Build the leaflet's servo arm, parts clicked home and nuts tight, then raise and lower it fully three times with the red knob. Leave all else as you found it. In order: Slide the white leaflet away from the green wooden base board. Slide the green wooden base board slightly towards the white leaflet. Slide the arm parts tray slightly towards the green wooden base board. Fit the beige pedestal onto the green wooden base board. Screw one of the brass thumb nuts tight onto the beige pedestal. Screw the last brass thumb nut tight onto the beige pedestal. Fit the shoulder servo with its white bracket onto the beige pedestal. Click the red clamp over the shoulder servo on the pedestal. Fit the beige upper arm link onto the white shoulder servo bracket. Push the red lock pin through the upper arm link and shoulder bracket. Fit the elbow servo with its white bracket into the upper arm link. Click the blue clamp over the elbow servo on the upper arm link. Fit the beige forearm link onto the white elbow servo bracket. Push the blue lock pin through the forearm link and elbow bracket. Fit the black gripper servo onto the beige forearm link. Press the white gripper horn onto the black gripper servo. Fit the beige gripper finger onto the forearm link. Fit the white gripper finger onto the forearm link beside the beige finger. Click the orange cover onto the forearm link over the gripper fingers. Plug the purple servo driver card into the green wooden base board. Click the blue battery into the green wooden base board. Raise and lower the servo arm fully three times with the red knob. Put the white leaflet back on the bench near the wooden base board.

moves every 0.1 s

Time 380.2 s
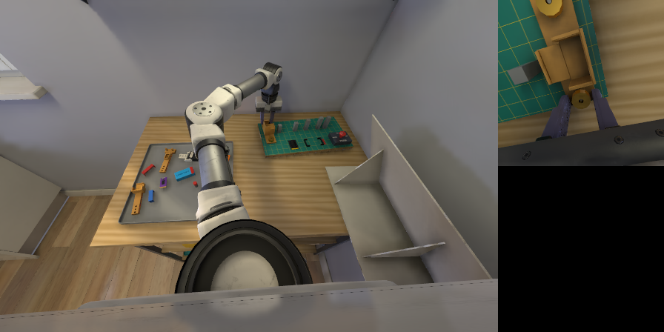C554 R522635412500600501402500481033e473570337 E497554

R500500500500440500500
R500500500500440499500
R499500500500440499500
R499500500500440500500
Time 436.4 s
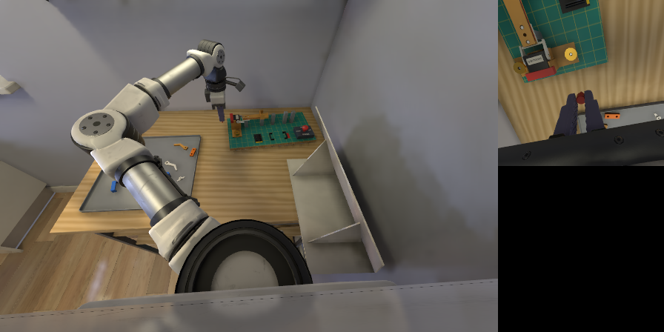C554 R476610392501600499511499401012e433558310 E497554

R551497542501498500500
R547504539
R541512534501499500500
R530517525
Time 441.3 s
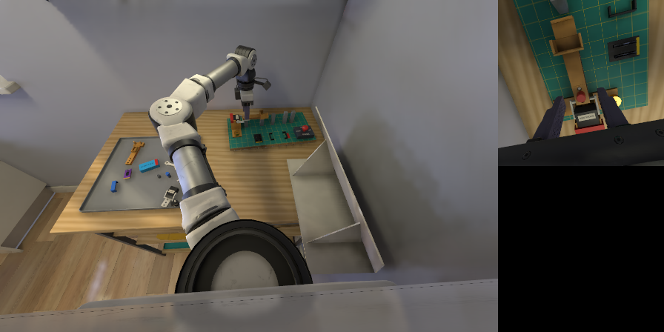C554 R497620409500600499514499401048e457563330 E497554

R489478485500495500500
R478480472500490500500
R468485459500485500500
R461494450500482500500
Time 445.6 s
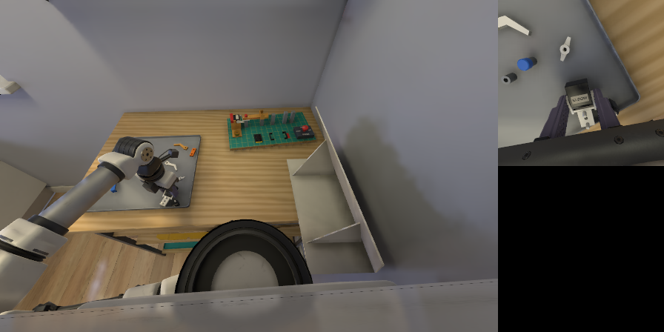C554 R429637320500600500595500469036e411567232 E497554

R511471511499493499500
R524469524500485500500
R535472536500478500500
R542478543500474500500
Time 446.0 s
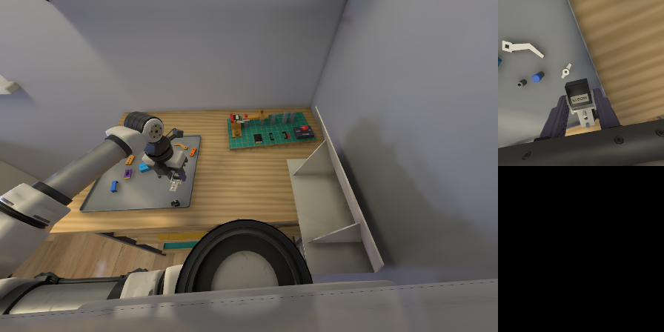C554 R440625330501600499600499491036e411560243 E497554

R544484546500472500500
R545488546500471500500
R546490546501471500500
R546490547501471500500
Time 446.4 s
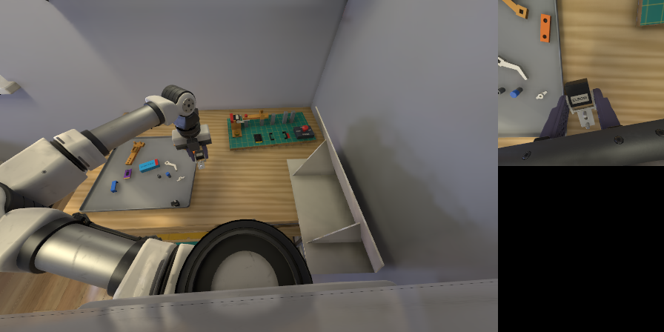C554 R458620349500600499595500531036e413555268 E497554

R546490547501471500500
R546491546500471500500
R545491546501471500500
R545490546501471500500
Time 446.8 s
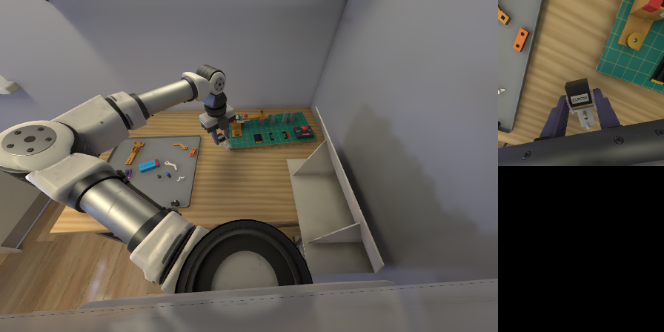C554 R477617368501600499575500567036e423550293 E497554

R545490546501471500500
R546490545500471500500
R546491546501471500500
R545490546501471500500
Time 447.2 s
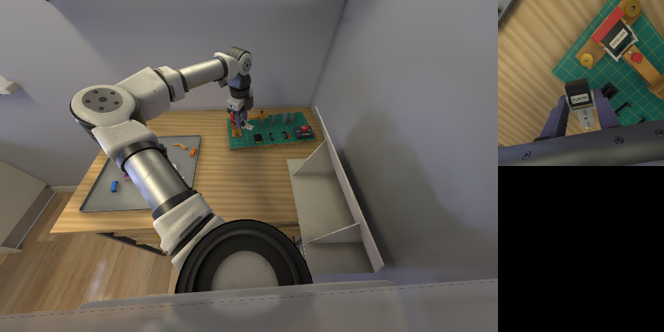C554 R495613387501600499542501591036e439548313 E497554

R545492546501471500500
R545495546501472500500
R544500544501472500500
R538506539500475500500
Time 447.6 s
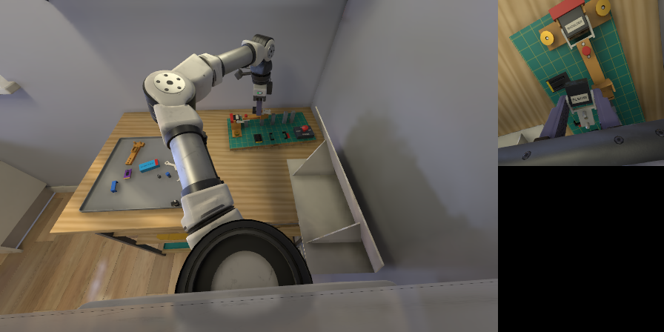C554 R513611405501600499503501600036e461549328 E497554

R531511532501480500500
R519515522501487500500
R509516512501493500500
R503510505
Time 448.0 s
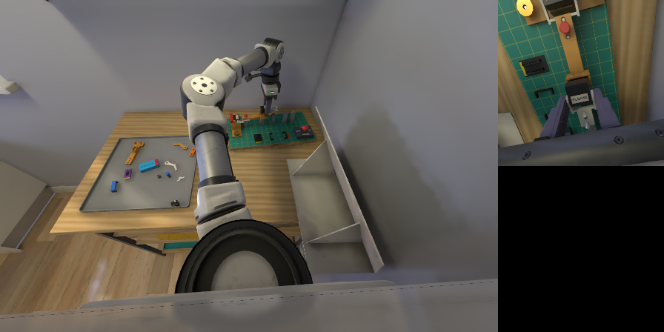C554 R520617413501600499487501599036e475554335 E497554

R501504501500499500500
hold
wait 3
R499500500
hold
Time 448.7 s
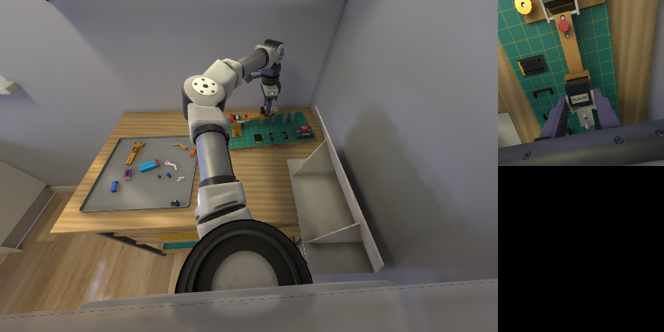C554 R521617413501600499486501599036e475555335 E497554

hold
hold
R500502500
R501503500
R501504500
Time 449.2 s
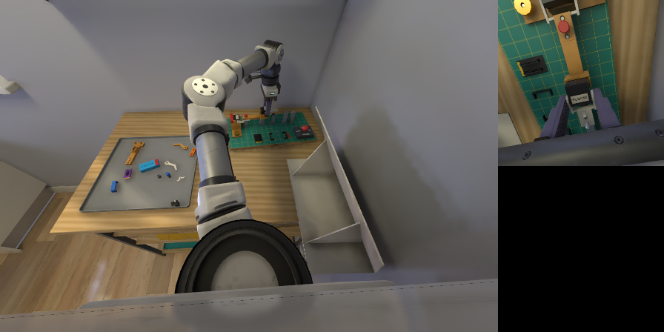C554 R520618413501600499486501599036e475555335 E497554

R501503500
R500503500
R500504500
R500506500
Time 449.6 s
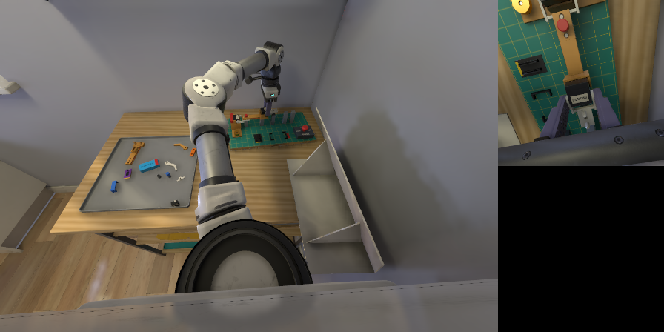C554 R521619413501600499486501599036e475556336 E497554

R500508500
R500509500
R500508500
R500505500
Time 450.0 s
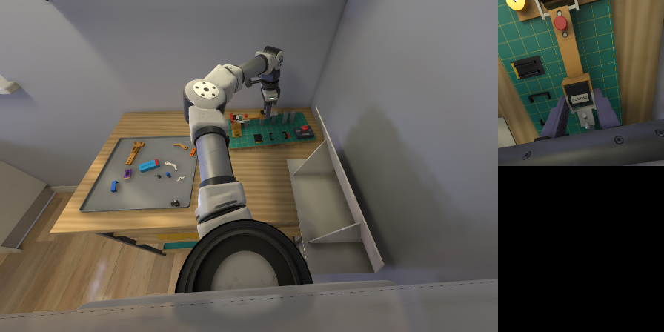C554 R521622413501600499486501599036e475557336 E497554

hold
hold
R500509500
R500514500
R499517500
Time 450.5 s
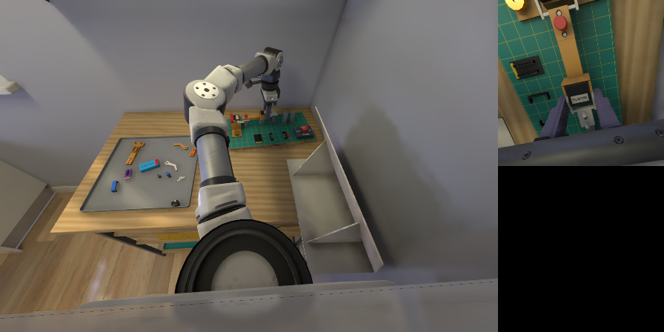C554 R521623413501600500486500599036e475558337 E497554

R499518500
R499519500
R500517500
R500511500
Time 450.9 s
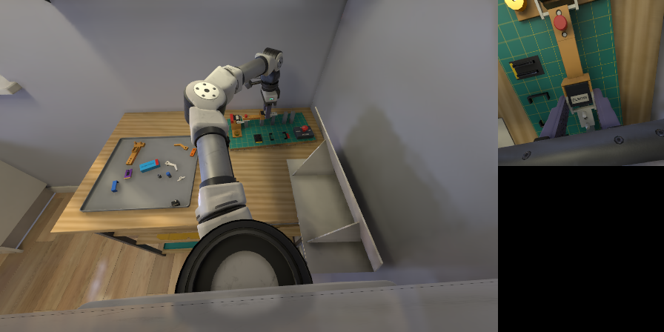C554 R521623414501600500486500599036e475558337 E497554

R500503500
R500499499
R500496499
hold
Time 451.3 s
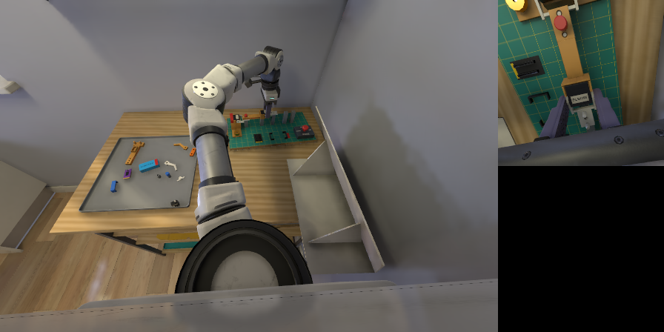C554 R521622413501600500486500599036e475557336 E497554

hold
R500499500
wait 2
R500503499
R500506499
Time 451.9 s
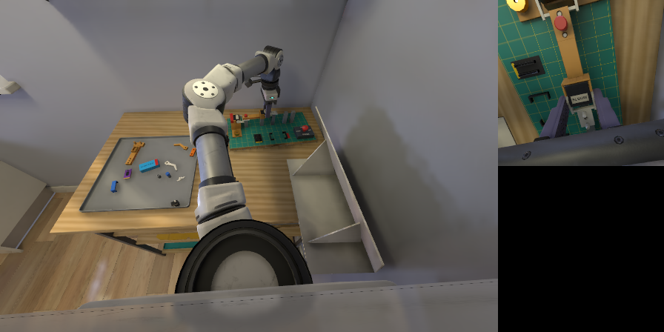C554 R521622413501600500486500599036e475557336 E497554

hold
hold
R500503500499500500510
hold
hold
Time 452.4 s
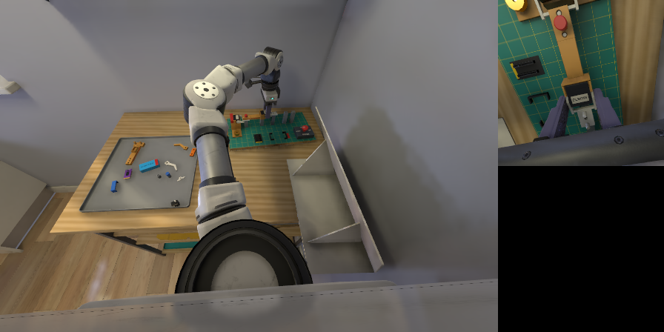C554 R521623413500600500486501599045e475557336 E497554

hold
R500498500
R500493499
R500487500
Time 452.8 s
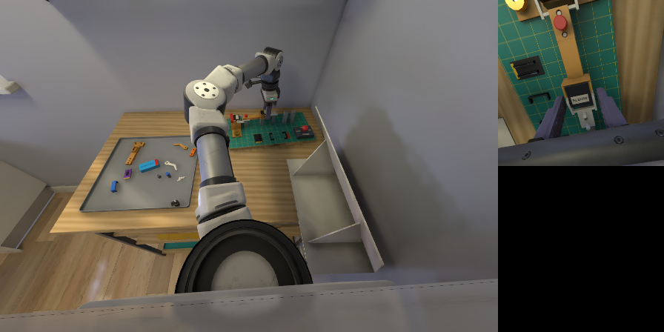C554 R521622413501600499486501599046e475557336 E497554

R498479500
R496474500
R493477499
R493485498
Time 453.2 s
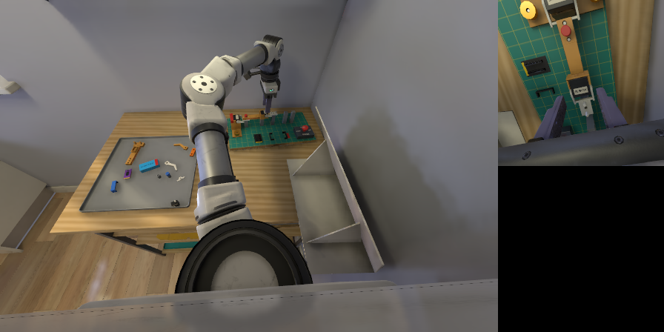C554 R519613413501600499486501599046e475553335 E497554

R495493499
hold
R499500500
hold
R500500500500500500460
R500500500500500500460
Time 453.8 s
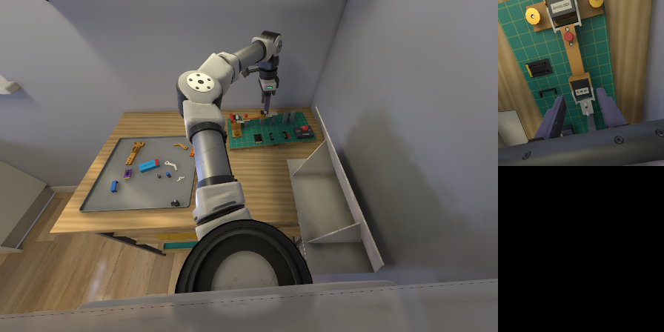C554 R518612412501600499486501599046e474552334 E497554

R500500500500500500460
hold
R500500500500500500462
hold
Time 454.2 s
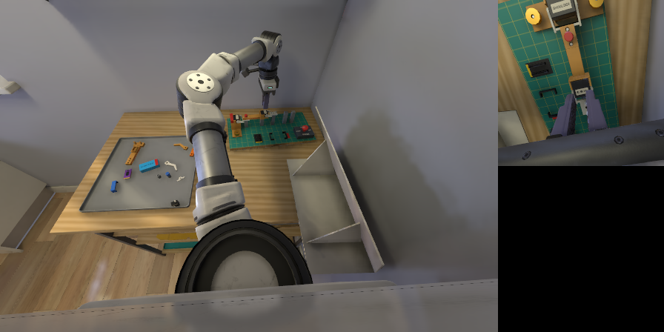C554 R518612412501600499486501599009e474552334 E497554

hold
hold
R500501500
R500506500
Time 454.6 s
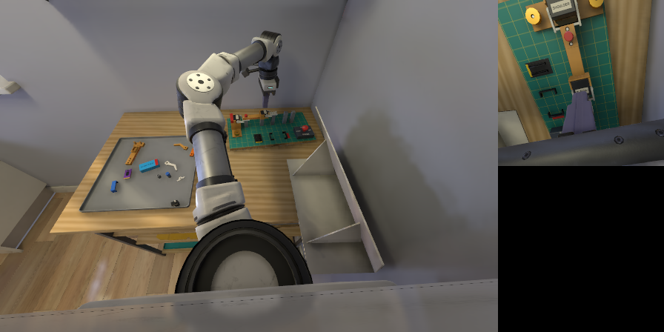C554 R518612412501600499486501599000e474552334 E497554

R500512500
R500515500
R500514501
R500511500
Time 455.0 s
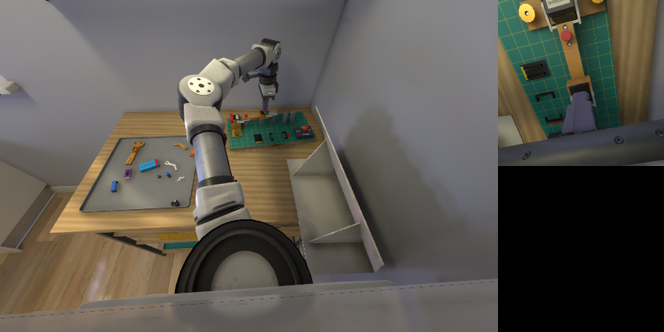C554 R518617412501600499486501599000e473554335 E497554

R500508500
R499506500
R500505500
R500503500
hold
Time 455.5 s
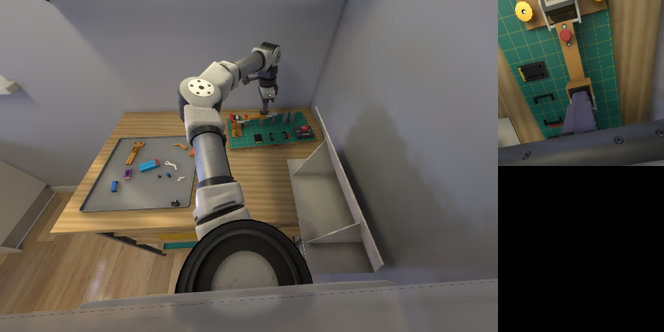C554 R518619412501600499486501599000e473555335 E497554

hold
R500509500
R500515500
R500519500
R500522500
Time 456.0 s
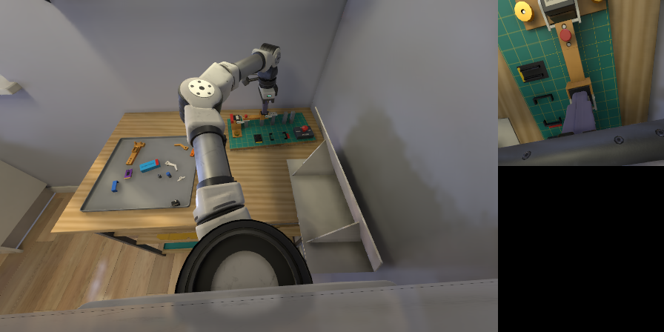C554 R518620413501600500486500599000e473556336 E497554

hold
R500521500
R500513500
R500505500
R500503500
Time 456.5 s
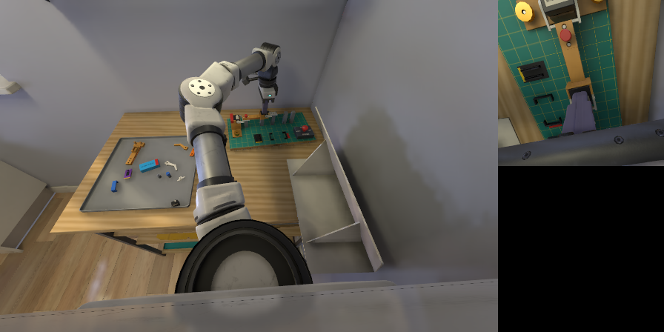C554 R518619413500600499486501599000e473555335 E497554

hold
hold
R500497500
R501491500
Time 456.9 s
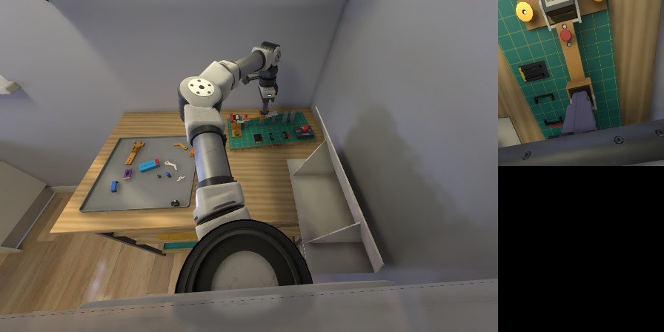C554 R518618412500600499486501599000e473555335 E497554

R508484501
R517480502
R527483503
R532488504
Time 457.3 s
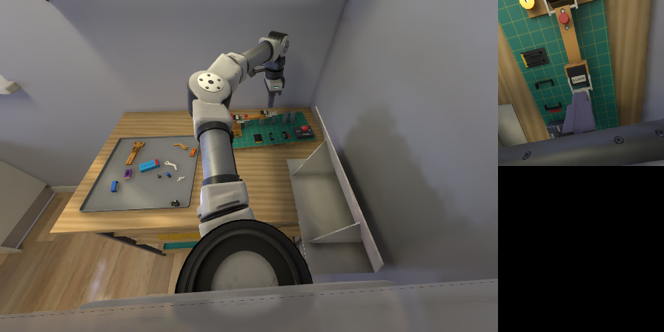C554 R526612413501600499486501599000e478552336 E497554

R527497504
R518503503
R508505501
hold
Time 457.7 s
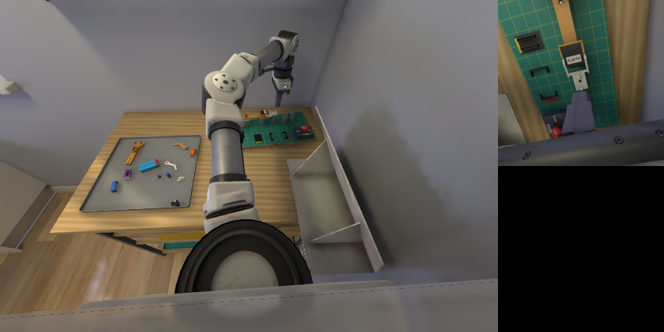C554 R532612414500600499486501599000e486553337 E497554

hold
hold
R500506501
R500512501501500500500
R500515500
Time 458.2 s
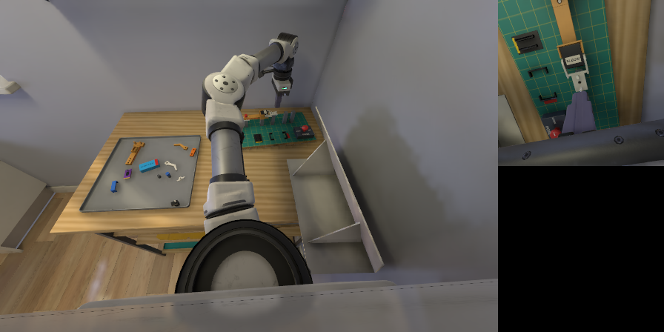C554 R532614414501600500486501599000e485554338 E497554

R500514499
R500511500
R500508500
R500506500
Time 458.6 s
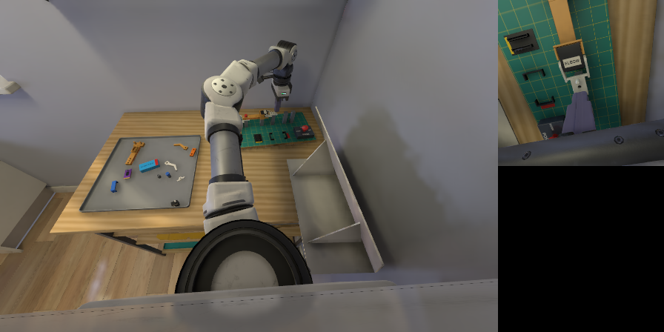C554 R532619414501600500486500599000e484556338 E497554

R500505500
hold
hold
R499496500500500501540
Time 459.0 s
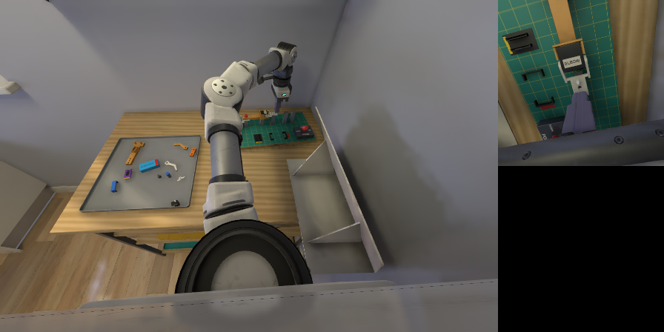C554 R532619414501600500486500599000e484557338 E497554

R497489499500500500540
R487482493500499500540
R473480486500499500540
R458483478500499500540
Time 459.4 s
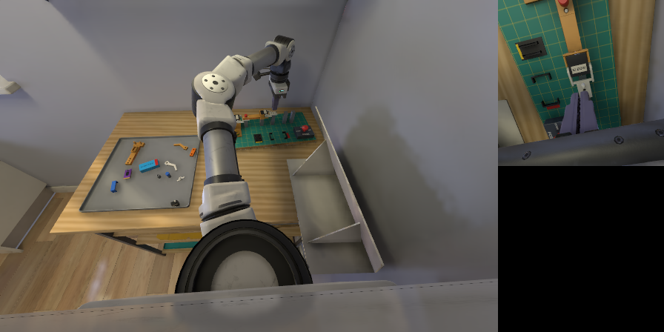C554 R527614412500600500486500599009e478552336 E497554

R448489472499499500540e443488476
R442496468499498500531e441490471
R440501468
R440504468499498500500
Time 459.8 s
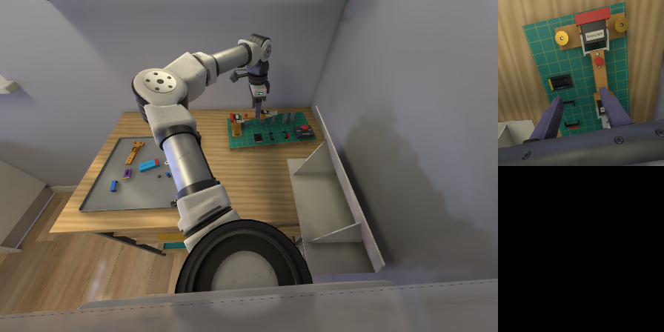C554 R505610399500600500484500599054e455547324 E497554

R441506468499498500500
R441507468500498500500
R441508468500498500500
R441508468
